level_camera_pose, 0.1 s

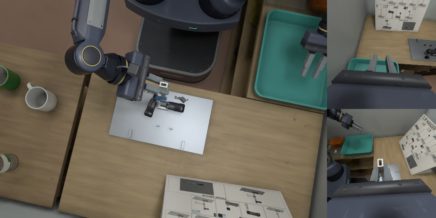R -1 750 150, 77 61 -17, -21 -1 -98, 11. L 441 867 219, -16 64 -75, -98 1 21, 24. Base. Camera 1104, 0 99 12, 100 0 0
R500688287577561483479499402011 L610717305484564425402501521024 B500500500

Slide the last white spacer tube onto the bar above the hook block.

R500689287577561483479499402000
